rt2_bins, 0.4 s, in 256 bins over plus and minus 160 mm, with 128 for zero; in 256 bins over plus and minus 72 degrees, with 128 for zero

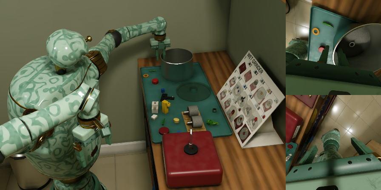R 312 -229 328, 1 0 -100, -29 -96 0, 110. L 208 772 128, 0 -1 -100, 87 48 0, 28. Base. Camera 767 -914 1091, -31 76 -57, 94 34 -6

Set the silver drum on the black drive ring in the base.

0 128 128 128 128 128 128 0 128 128 92 128 129 129 190 128 128 128
